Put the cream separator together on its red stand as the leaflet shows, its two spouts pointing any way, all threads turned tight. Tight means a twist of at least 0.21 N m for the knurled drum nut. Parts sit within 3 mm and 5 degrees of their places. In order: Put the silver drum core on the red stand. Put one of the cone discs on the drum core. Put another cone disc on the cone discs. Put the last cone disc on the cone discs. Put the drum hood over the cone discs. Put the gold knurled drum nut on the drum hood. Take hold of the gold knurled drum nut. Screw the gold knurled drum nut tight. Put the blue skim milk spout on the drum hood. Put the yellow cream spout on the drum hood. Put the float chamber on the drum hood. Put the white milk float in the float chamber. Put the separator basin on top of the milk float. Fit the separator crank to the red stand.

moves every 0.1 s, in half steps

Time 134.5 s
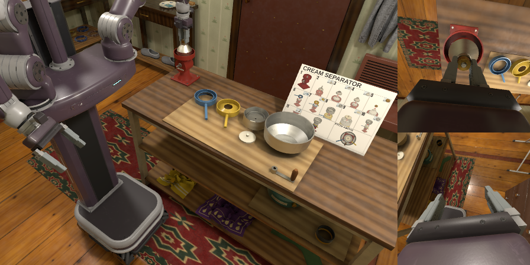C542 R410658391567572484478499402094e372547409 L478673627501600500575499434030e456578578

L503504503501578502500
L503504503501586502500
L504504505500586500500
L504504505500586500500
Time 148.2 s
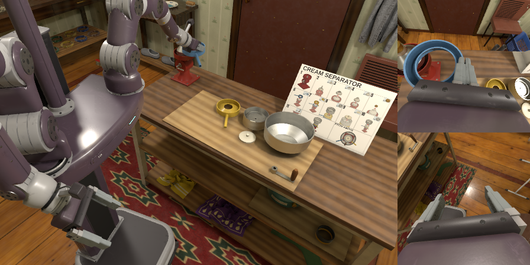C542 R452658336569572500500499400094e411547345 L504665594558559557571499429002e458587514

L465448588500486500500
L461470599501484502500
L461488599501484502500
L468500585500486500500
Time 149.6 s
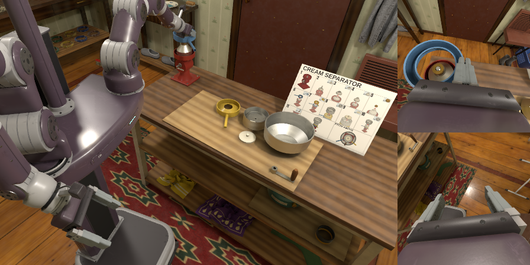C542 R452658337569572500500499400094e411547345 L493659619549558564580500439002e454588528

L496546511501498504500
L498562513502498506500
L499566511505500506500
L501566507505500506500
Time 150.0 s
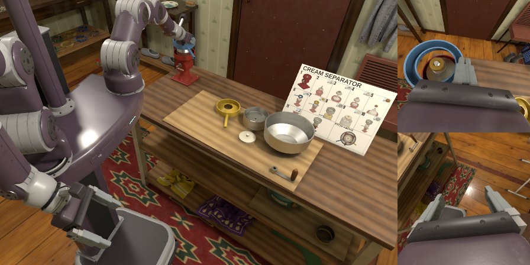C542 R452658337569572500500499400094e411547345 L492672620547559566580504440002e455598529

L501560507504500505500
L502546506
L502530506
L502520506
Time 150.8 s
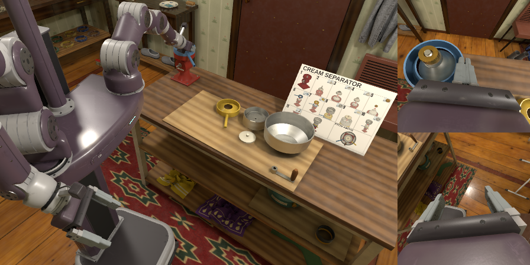C542 R452658336569572500500499400094e411547345 L492681619546559566580506440002e456608529

L502506509494500492500
L499506508494500492500
L499506508496500495500
L499508508
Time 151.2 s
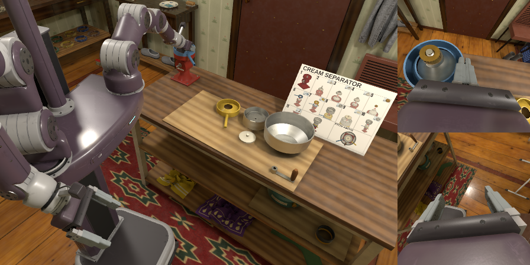C542 R452658337569572500500499400094e411547345 L492681620548559564580500440002e455607530

L501508507499500498500
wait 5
L501504507
hold
hold
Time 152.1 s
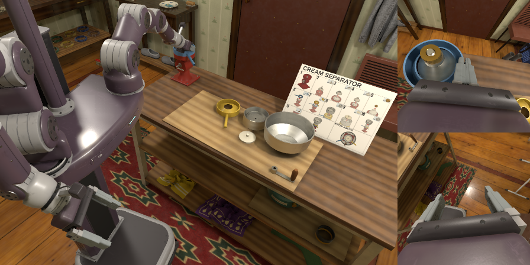C542 R452658337569572500500499400094e411547345 L492681620549559564580499440002e454607530

L504504507
L504504507500500500510
L504504507500500500507
hold
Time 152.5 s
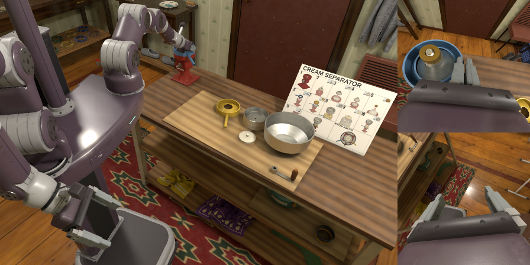C542 R452658336569572500500499400094e411547345 L492681620549559564580499440008e455607530

hold
hold
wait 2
L501484507
L503466500500502500500
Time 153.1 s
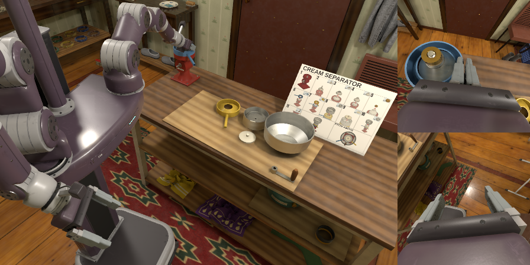C542 R452658337569572499500499400094e411547345 L492678620549559564580499440008e455606530

L518472474500506500500
L537494445498510501500
L553514423498512501500
L561528411500514500500
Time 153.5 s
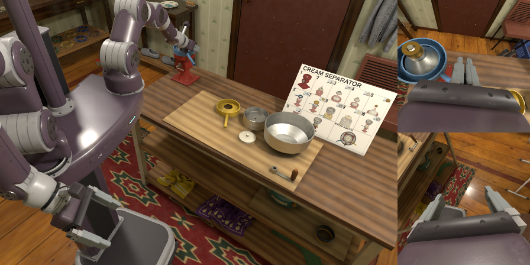C542 R452658336569572499500499400094e411547345 L499677607553559561576500435008e457599524

L563534407500518500500
L563534404498520501500
L561532406498520501500
L562534403500520500507
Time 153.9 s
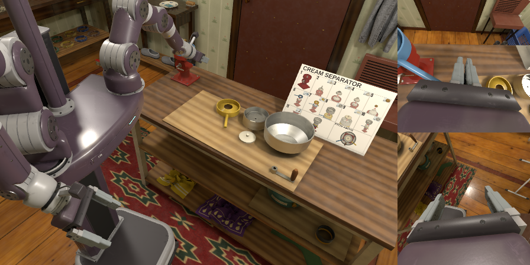C542 R452658337569573499500499400094e411547345 L512682587560559554567500425008e461599514

L563534401499520498500
L563534401499522498500
L563534401500524500500
L562534403500524500500e523496462
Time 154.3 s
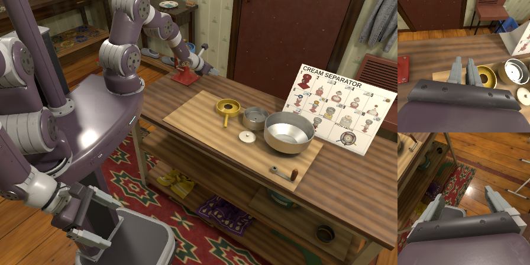C542 R452658336569573499500499400094e411547345 L525688566567559545555501416015e465601506

L560538401498524501500e528494471
L560542404497524500500e530500474
L556554408499524498500e530518474
L552566413500522500500
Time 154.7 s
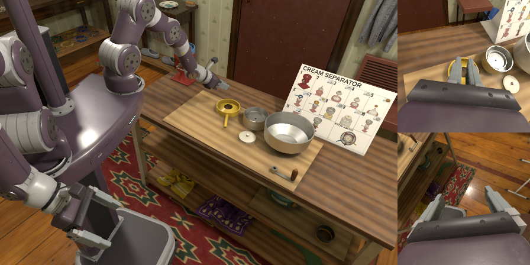C542 R452658336569573500500499400094e412547344 L537697546574559533541500409015e472604501

L546580424500520500500
L539586435499518498500
L528578453499514498500
L520562468500510500500
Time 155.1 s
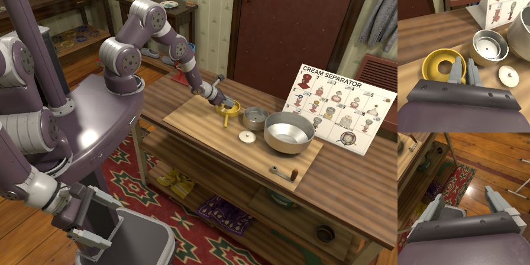C542 R452658336569573500500499400094e411547345 L544712534577559525530500405015e478617498

L511538482500506500500
L505520493
hold
L501506502
hold
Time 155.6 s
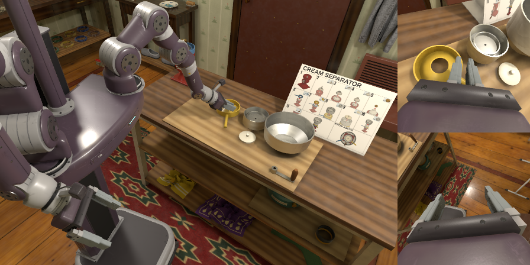C542 R452658336569573500500499400094e412547345 L545716532577559523529500404015e479622498

hold
hold
L509518508
L516530510
L514536507
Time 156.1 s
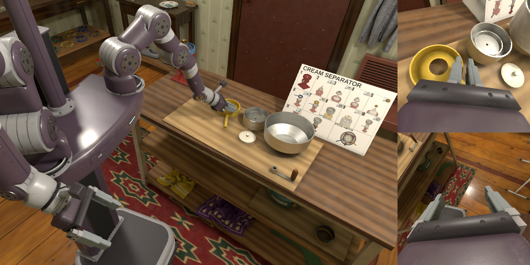C542 R452658336569573500500499400094e411547345 L547718532577559523529500404015e480625498

L507532505
L503528503
L500524503
L500518503
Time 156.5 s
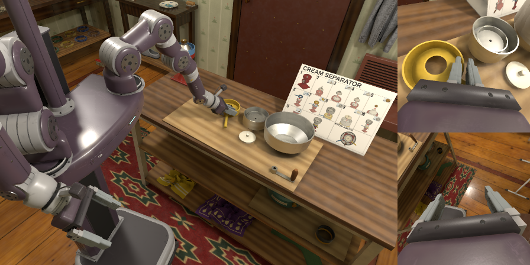C542 R452658336569573500500499400094e412547345 L548724533577559523528500404015e481630498

hold
hold
L503504503500498500485
hold
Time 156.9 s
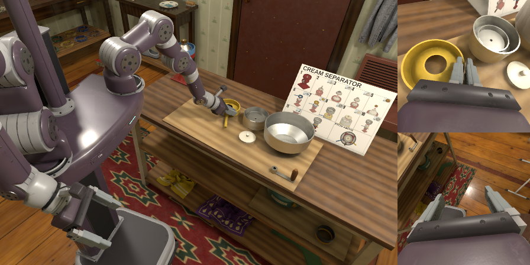C542 R452658336569573500500499400094e412547345 L548724533577559524529500404005e481631498

hold
hold
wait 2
L500482506500502500500
L499456511
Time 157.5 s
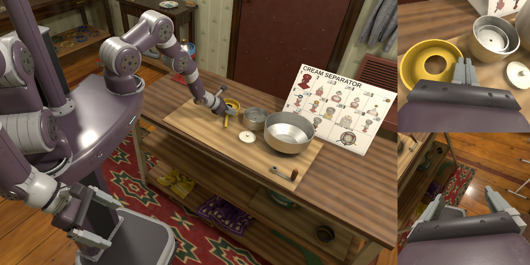C542 R452658336569573500500499400094e412547345 L548723533577559524529500404005e481629498

Re495504485 L496434527499498498500e487432498
L492426546499494498500
L489428573500488500500
L486436591500484500500
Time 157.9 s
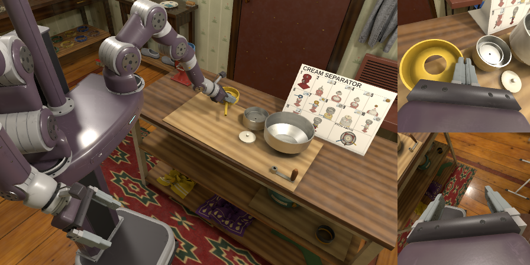C542 R452658336569572500500499400094e411547345 L546708541576559527533500406005e478617501

L479438599500482500500
L474438599500482500500
L469436593500482500500
L462430588500482500500
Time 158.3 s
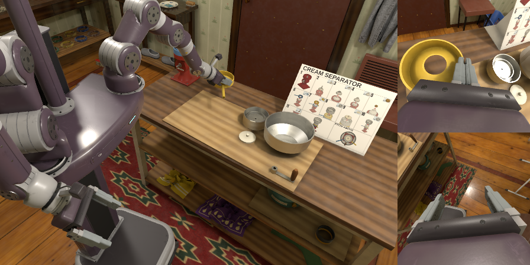C542 R452658337569573500500499400094e411547345 L540694560573558536545500411005e475607507

L454430581500484500500
L450430577500484500500
L443430572500482500500
L439428568500482500500
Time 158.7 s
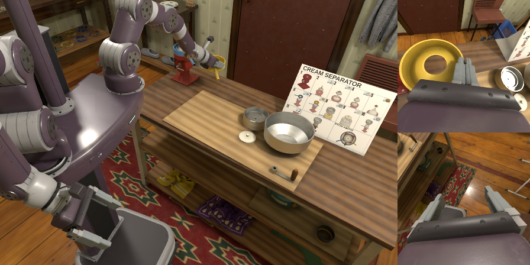C542 R452658336569573500500499400094e411547345 L529679576568558545556499417005e469595511

L435428563498484501500
L435430566500484503500
L433440573501482502500
L433452581500480500500
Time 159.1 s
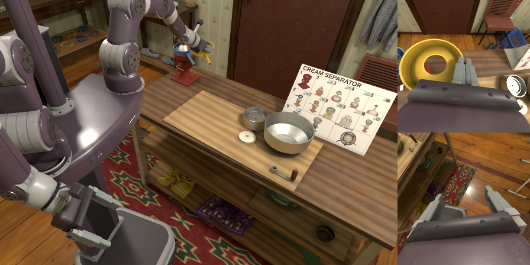C542 R452658336569572500500499400094e411547345 L516665586562559552564500423005e462584513

L434472593500480500500
L437488601500482500500
L439500602500482500500
L441502600501482502500
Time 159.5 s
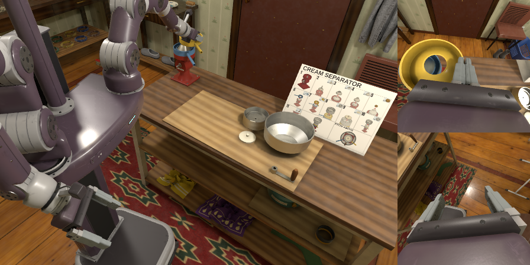C542 R452658337569572500500499400094e411547345 L502660605555559559574499432005e457585522

L452502586501486502500
L464502565503490500500
L481502540503494500500
L494502521
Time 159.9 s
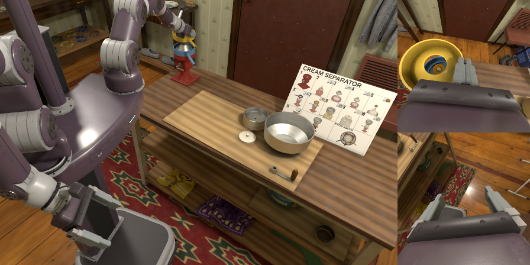C542 R452658337569572500500499400094e411547345 L492660620549559564579500439005e454589529

hold
hold
hold
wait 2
L504524507
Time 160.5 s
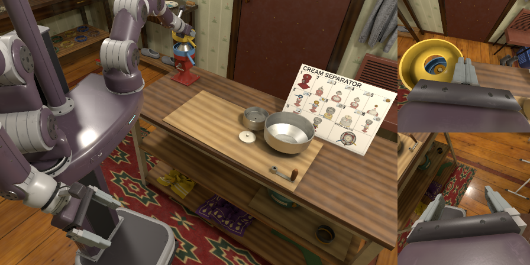C542 R452658337569572500500499400094e411547345 L492660621549558565580500439005e454590529

L504544507500500503500
L502558509501500504500
L502558509
L504546507501498502500
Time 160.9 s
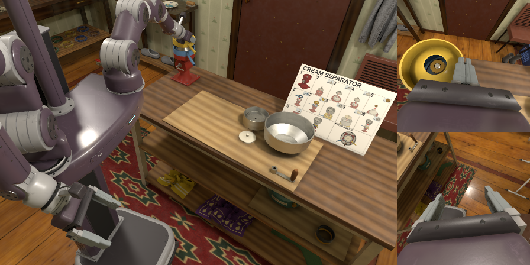C542 R452658337569572500500499400094e411547345 L492670621548559565579502439005e455598530

L502530506501498502500
L502518506
L504516505
L505512503
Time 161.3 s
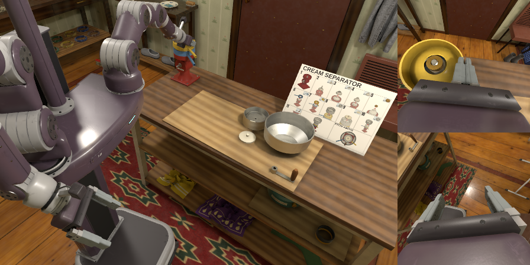C542 R452658336569572500500499400094e411547345 L492674621547559565580503440005e455602530

L507508505
L505504506497502497500
L501504507494502492500
L499504508495500491500
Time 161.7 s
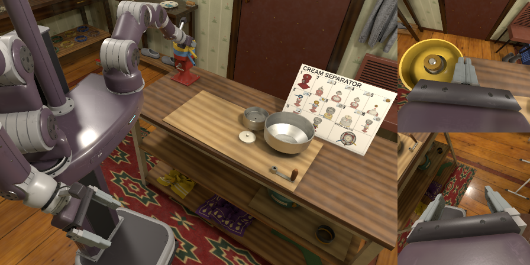C542 R452658337569572500500499400094e411547345 L493675621549559564579499439005e455602531

L498506510496500493500
L499504508497500497500
hold
hold
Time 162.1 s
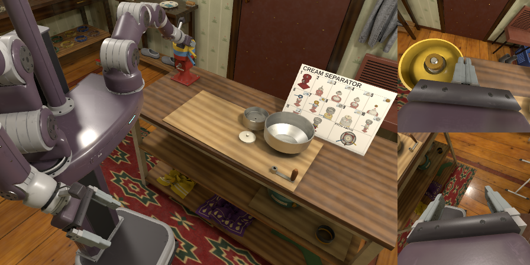C542 R452658337569572500500499400094e411547345 L492675621551559563580496440004e454602532

hold
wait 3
L504506507500500500511
hold
hold
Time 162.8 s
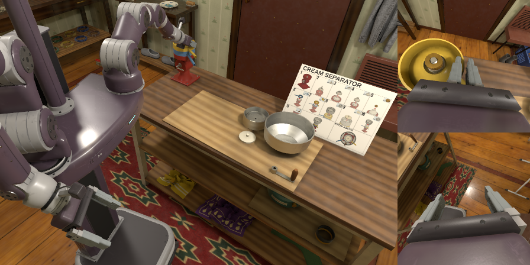C542 R452658336569572500500499400094e411547345 L492675621551559563580496440015e454603532

hold
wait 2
L501480507
L501462504
L512462487500504500500
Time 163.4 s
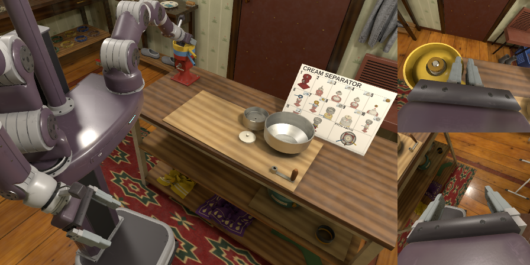C542 R452658337569572499500499400094e411547345 L492672621551558563580496440015e454599531

L530478464498508501500
L550500442500512500500
L561524424500516500500
L569534415501518502500
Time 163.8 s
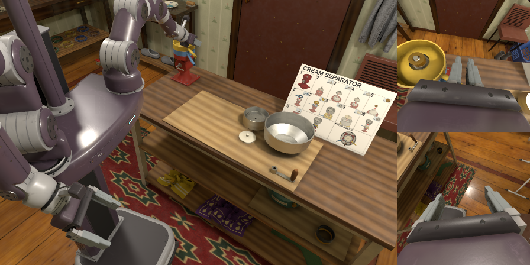C542 R452658336569572499500499400094e411547345 L501669609556558559575496434015e457593525

L569534412501520502500
L569534412500520500500
L568534410500522500500
L568534410500522500500
